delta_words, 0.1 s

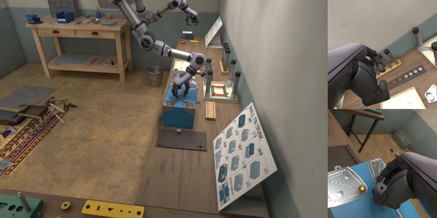R 100 646 1132, 0 100 0, -95 0 -32, 29, tips 15 25 125, 22 69 126, 5 69 126, -11 40 66, -27 38 59. L 225 420 1834, 5 100 0, -100 5 6, 7, tips 15 -31 108, 22 -62 109, 5 -43 74, -11 -40 66, -27 -38 59. Base. Camera 1623, 0 55 84, 100 0 0

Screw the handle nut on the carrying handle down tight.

R right 0 ccw 6 close 1t500500500i500501500m500501500r500500500l500500500 L open 1t500499500i500500500m500500500r500500499l500500500
